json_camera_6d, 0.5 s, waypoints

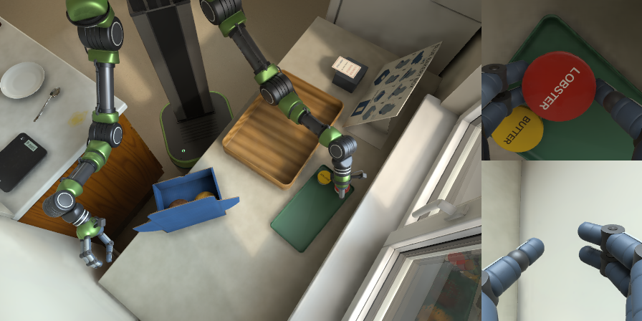R -465 335 1075, 42 90 -11, -42 8 -90, 30, tips 0 -24 146, 12 22 147, -12 22 146. L 407 107 1292, 27 39 88, -13 92 -36, 49, tips 0 32 145, 12 -35 146, -12 -33 146. Base. Camera 2120, -3 -37 -93
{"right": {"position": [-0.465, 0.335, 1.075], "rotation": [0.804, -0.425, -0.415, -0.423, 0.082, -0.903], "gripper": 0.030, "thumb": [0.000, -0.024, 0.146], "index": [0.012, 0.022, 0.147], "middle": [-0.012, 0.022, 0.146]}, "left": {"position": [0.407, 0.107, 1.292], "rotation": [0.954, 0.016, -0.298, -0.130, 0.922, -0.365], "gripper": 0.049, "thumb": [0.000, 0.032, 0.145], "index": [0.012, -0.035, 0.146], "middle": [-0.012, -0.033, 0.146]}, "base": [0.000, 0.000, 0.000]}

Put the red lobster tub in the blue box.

{"right": {"position": [-0.465, 0.336, 1.075], "rotation": [0.806, -0.420, -0.418, -0.426, 0.079, -0.901], "gripper": 0.028, "thumb": [0.000, -0.024, 0.146], "index": [0.012, 0.023, 0.146], "middle": [-0.012, 0.023, 0.146]}, "left": {"position": [0.319, 0.080, 1.224], "rotation": [0.921, 0.165, -0.353, -0.291, 0.894, -0.341], "gripper": 0.034, "thumb": [0.000, 0.027, 0.144], "index": [0.012, -0.030, 0.145], "middle": [-0.012, -0.027, 0.145]}, "base": [0.000, 0.000, -0.001]}
